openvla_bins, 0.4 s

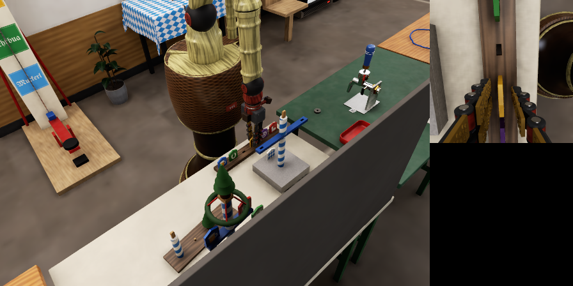R 166 -19 1373, 10 71 70, -63 -50 59, 28. Base. Camera 1012, -10 -71 -69

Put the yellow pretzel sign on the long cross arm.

128 128 128 128 128 128 0 128 128 128
